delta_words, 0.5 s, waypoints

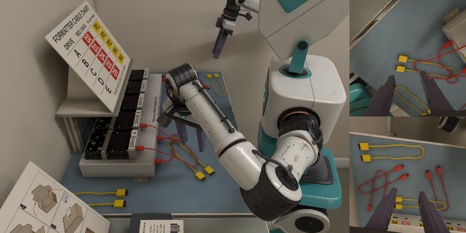R 187 511 1184, -26 96 0, -3 0 -100, 44. L 49 548 601, 14 97 22, -84 0 54, 50. Base. Camera 722, -1 60 80, 100 1 0

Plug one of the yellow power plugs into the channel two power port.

R right 0 L right 22 down 17 away 17 tipaway 1 cw 43 close 18 B500500500
